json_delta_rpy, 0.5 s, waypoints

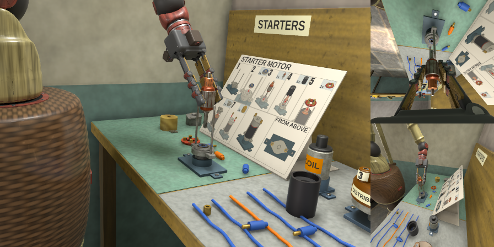R 485 -21 184, 14 -60 -79, 97 25 -1, 37. Camera 61 -741 347, 44 86 -27, 90 -44 6

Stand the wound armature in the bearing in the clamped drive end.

{"arm": {"position": {"x": 0.2, "y": 0.6, "z": -26.7}, "rotation": {"roll": 0.2, "pitch": -0.1, "yaw": 0.2}, "grip": 0.21}}
